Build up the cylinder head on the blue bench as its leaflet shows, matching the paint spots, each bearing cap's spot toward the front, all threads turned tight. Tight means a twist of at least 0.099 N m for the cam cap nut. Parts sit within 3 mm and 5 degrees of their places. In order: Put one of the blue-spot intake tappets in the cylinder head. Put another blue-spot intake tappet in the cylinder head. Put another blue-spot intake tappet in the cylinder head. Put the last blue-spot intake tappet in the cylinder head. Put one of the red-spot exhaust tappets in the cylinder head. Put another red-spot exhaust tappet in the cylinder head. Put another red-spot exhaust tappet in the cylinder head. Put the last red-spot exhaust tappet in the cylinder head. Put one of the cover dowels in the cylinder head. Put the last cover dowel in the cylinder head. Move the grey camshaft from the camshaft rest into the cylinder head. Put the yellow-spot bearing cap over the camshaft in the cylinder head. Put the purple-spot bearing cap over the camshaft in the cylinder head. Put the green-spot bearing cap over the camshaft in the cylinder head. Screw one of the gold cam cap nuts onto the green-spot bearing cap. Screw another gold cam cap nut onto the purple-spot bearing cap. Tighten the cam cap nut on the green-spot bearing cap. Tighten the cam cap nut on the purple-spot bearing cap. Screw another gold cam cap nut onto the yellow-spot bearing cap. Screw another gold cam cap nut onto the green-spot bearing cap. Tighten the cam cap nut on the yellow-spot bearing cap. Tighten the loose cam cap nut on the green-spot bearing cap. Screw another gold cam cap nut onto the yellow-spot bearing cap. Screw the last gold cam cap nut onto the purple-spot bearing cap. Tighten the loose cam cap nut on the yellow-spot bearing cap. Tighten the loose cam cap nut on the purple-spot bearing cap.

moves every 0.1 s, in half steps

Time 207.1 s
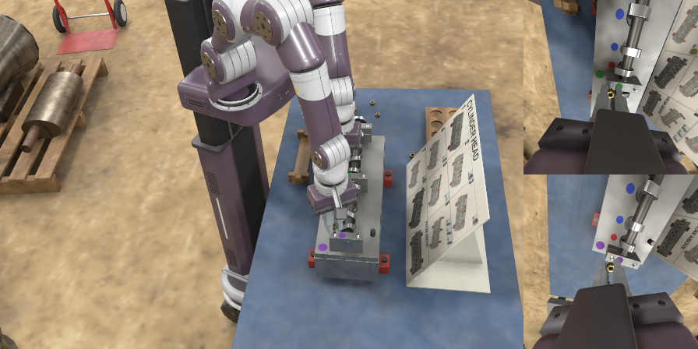C544 R510746460500600500595500530012e494625484 L519747508500600500598500480012e515635551

L499498502
hold
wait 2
R501498503 L500500504
R502498505 L501500507
hold
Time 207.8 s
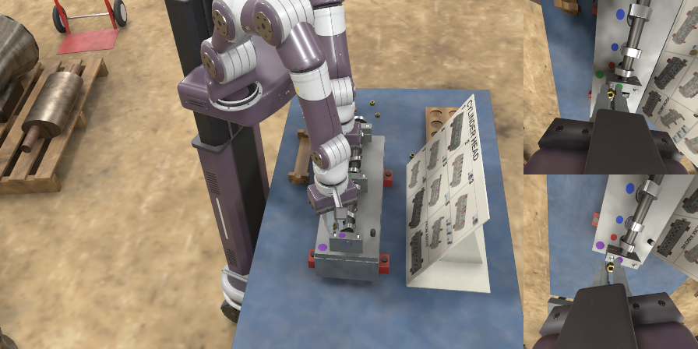C544 R510746460500600500595500530012e494625484 L519748508500600500598500480012e515635551

hold
hold
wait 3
R501500503 L501500503
R501504503 L501502503
R500508504 L499506502
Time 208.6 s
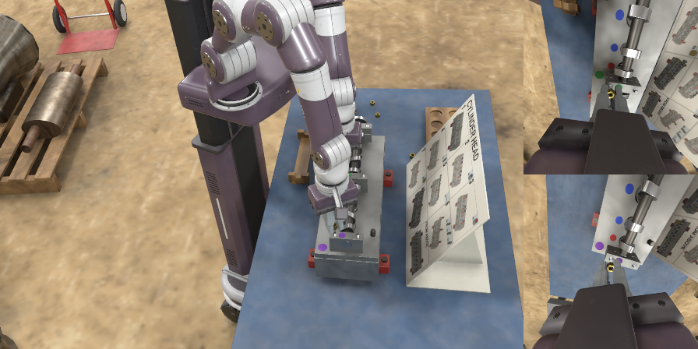C544 R511747460500600500595500530012e495626484 L520748508500600500598500480012e515635551

R500510504 L499508502
R501508503 L501506503
R501508503 L501506503
R500508504 L501508503
R498508504 L499508502
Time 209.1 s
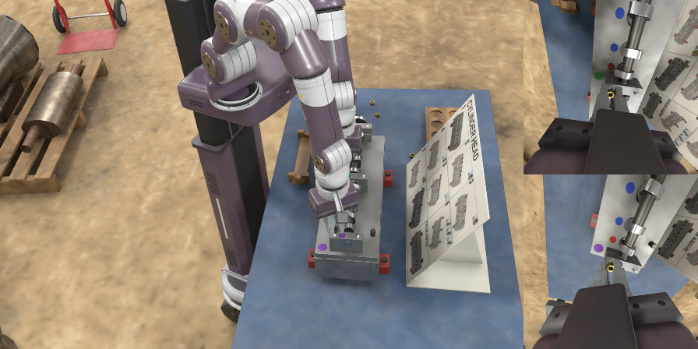C544 R511750461500600500595500530012e496628482 L520751508500600500598500480012e515637550

R499510502 L499508502
R499506502 L499506502
hold
R499498502 L499496502
hold
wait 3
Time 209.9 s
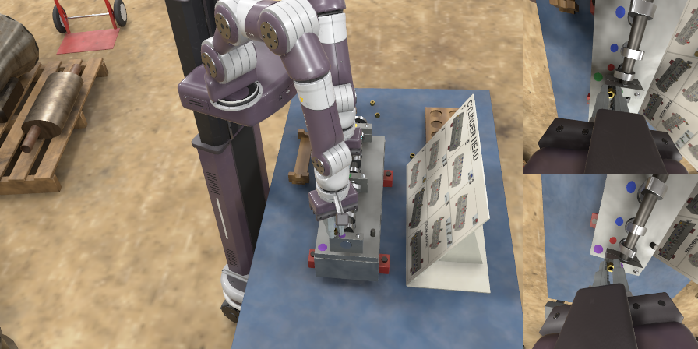C544 R511752461500600500595500530012e496629482 L520752508500600500598500480012e515638550

hold
R499500502498550499500 L499498502498550499500
R499502502498600499500 L501502503500600500500
R499502502500616500500 L501502503500616500500
R501502503500616500500 L499500502500616500500
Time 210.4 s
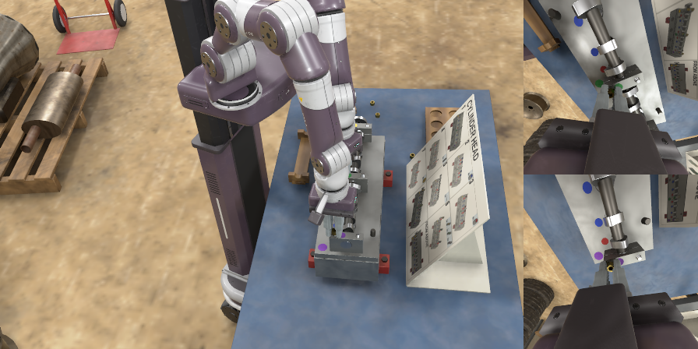C544 R511752461500600500592500461012e496629482 L520752508500600500561499421012e515638550

R501502503500618500500 L499500502503616499500
R501502503501618498500 L499500502502616501500
R501502503501618498500 L499500502500616500500
R502502501500618500500 L499500502500616500500
R502502501500618500500 L499500502502618501500
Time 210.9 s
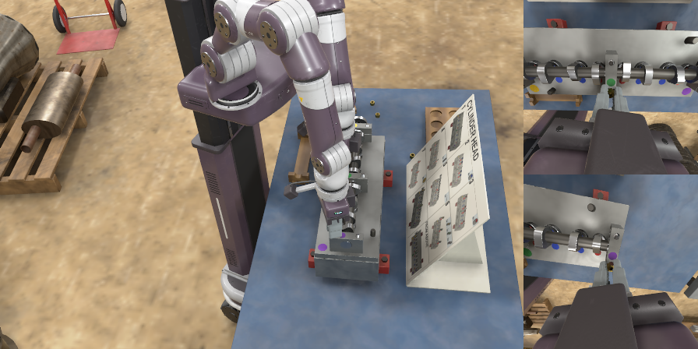C544 R510752461499600500505500400012e496629482 L520752508501600500456500410012e515638549

R502502501501616498500 L499500502502618501500
R502502501501616498500 L499500502502616501500
R502502501498618499500 L499500502501616498500
R503502499498618499500 L499500502501616498500
R503502499501618498500 L499500502502616501500
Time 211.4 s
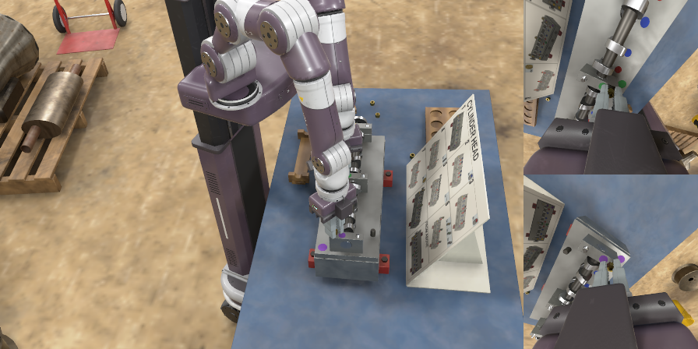C544 R511752461500600500412500452012e496629482 L520752508500600500400500501012e515638549

R501502498501618498500 L499500502502618501500
R501502498498618499500 L501500503501618498500
R501502498498618499500 L501500503501616498500
R501502498498618499500 L501500503501616498500
R498502499498618499500 L501500503501616498500
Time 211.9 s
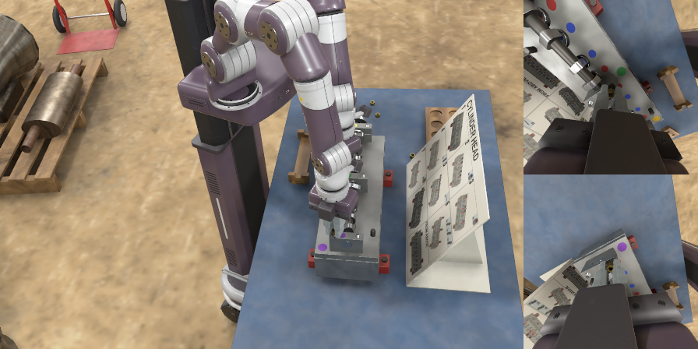C544 R511752461500600501419500559012e496629482 L520752508500600500458500591012e515638549

R498502499498618499500 L501500503501616498500
R498502499500618500500 L499500502501618498500
R498502499500612500500 L501500503501614498500
R498502499500592500500 L499500502500592500500
R497502501500570500500 L499500502500568500500
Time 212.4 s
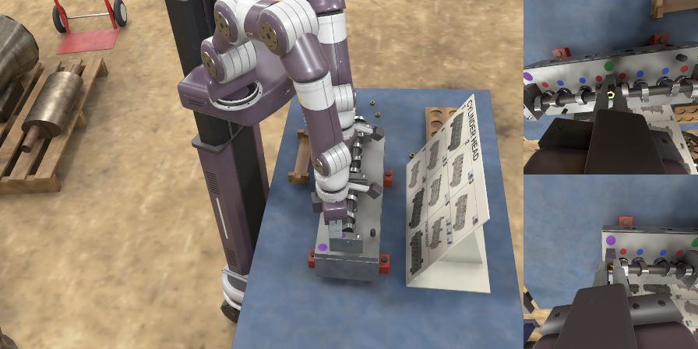C544 R511752461500600501504499600012e496630482 L520752508500600500553500585012e515638549

R497502501497546501500 L499500502500546500500
R497502501499526502510 L499500502500528500510
R497502501500512500500 L499500502501512498500
R499500502
L500498504500500500500
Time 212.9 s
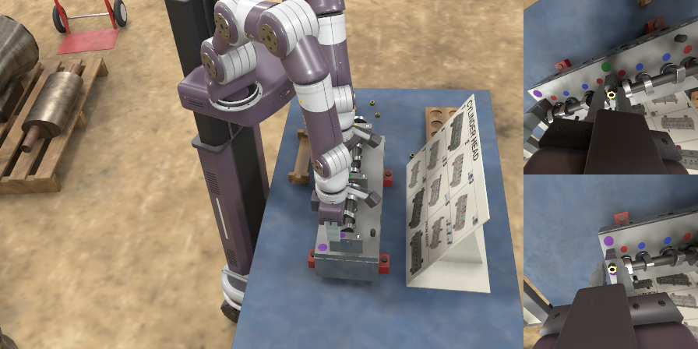C544 R511753460500600500522500598022e496630482 L520753508501600500567499574022e515638549

R500496504500492500500 L500498504499492502500
R500496504500450500500 L500498504500450500500
R499498502500406500500 L501498503500406500500
R499498502500386500500 L499498502498386499500
R498498504498384499500 L499498502498384499500
